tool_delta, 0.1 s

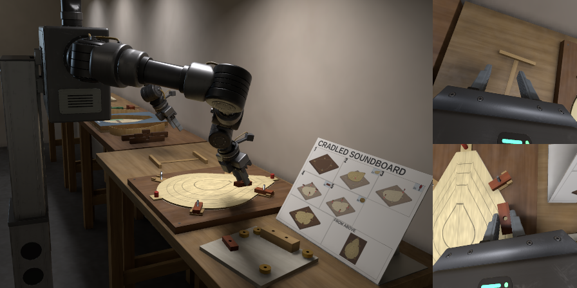R 108 487 1377, 39 85 36, 67 1 -75, 23. L -169 439 1949, 52 80 31, 52 0 -86, 56. Base. Camera 593, 1 26 97, 100 -4 0

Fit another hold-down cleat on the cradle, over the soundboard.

R523458514514502485477 L500500500 B500500500
